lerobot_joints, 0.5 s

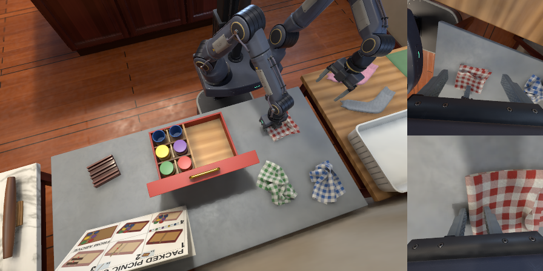R joints -46 46 -28 96 6 48 17, 452 -10 815, 0 5 -100, -6 100 5, 32. L joints 7 10 12 95 -10 77 -68, 420 225 990, 0 -21 -98, 96 26 -5, 100. Torso joints 409. Base. Camera 759 -421 1730, -37 10 -93, 29 96 -2
{"right_j1.pos": -46.2, "right_j2.pos": 46.3, "right_j3.pos": -28.0, "right_j4.pos": 96.1, "right_j5.pos": 5.8, "right_j6.pos": 48.4, "right_j7.pos": 17.1, "right_grip.pos": 29, "left_j1.pos": 7.5, "left_j2.pos": 9.6, "left_j3.pos": 12.3, "left_j4.pos": 94.5, "left_j5.pos": -10.2, "left_j6.pos": 76.6, "left_j7.pos": -67.6, "left_grip.pos": 91, "t1.pos": 409.1, "forward.pos": 0.0, "left.pos": 0.0, "turn_left.pos": 0.0}

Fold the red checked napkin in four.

{"right_j1.pos": -46.2, "right_j2.pos": 47.1, "right_j3.pos": -27.8, "right_j4.pos": 95.8, "right_j5.pos": 6.0, "right_j6.pos": 48.0, "right_j7.pos": 17.4, "right_grip.pos": 19, "left_j1.pos": 7.5, "left_j2.pos": 9.7, "left_j3.pos": 12.3, "left_j4.pos": 94.5, "left_j5.pos": -10.2, "left_j6.pos": 76.6, "left_j7.pos": -67.6, "left_grip.pos": 91, "t1.pos": 409.0, "forward.pos": 0.0, "left.pos": 0.1, "turn_left.pos": 0.0}
